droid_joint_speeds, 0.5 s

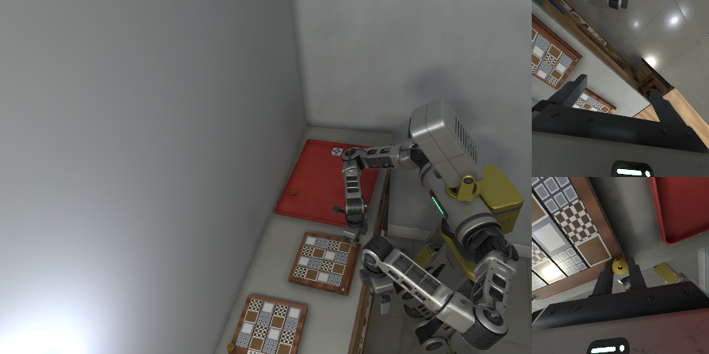R joints 58 42 -69 123 -111 101 117, 345 -137 43, 0 0 -100, -67 -74 0, 25. L joints 120 50 -92 103 -66 105 -125, 401 221 298, 0 0 -100, 0 100 0, 110. Torso joints 407. Base. Camera 649 830 1466, -2 -71 -71, -97 19 -16

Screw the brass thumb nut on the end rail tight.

[-0.09, -0.02, 0.10, 0.00, -0.04, 0.07, 1.04, 0.63, 0.00, 0.00, 0.00, 0.00, 0.00, 0.00, 0.00, 0.00, -0.001, 0.000, 0.000, 0.000]
